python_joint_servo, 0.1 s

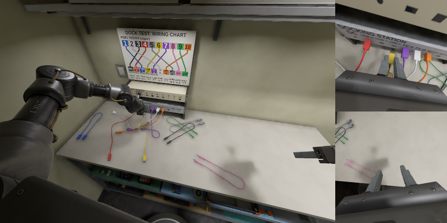R joints 128 71 -123 128 -65 -4 -55, 473 -399 244, 41 14 -90, 34 -94 1, 50. L joints 94 42 -123 95 -35 -32 -40, 671 343 93, 64 6 -77, 8 -100 0, 15. Torso joints 814. Base. Camera 129 24 655, 70 21 -69, 29 -96 0
right.servo_j([2.226, 1.241, -2.143, 2.232, -1.127, -0.071, -0.960])
right.gripper.move(0.050)
left.servo_j([1.633, 0.734, -2.144, 1.651, -0.609, -0.562, -0.706])
left.gripper.move(0.015)
torso.move(0.814)
base.move(0.000, 0.000, 0.000)

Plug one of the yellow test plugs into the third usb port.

right.servo_j([2.226, 1.241, -2.142, 2.232, -1.128, -0.071, -0.958])
left.servo_j([1.632, 0.729, -2.142, 1.638, -0.607, -0.554, -0.710])
left.gripper.move(0.000)
